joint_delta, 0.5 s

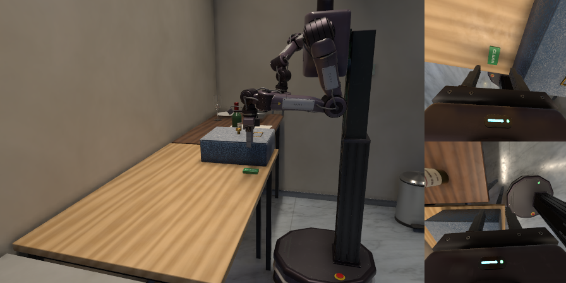R joints 86 67 -121 139 -63 -34 65, 280 -225 977, 14 0 -99, -99 0 -14, 45. L joints -18 -10 11 119 -31 -101 -158, 348 225 925, 0 0 -100, 9 -100 0, 66. Torso joints 881. Base. Camera 58 1607 1333, 31 -91 -27, -95 -31 -4

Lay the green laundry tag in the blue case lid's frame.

L486529497460483555499500 B500500500
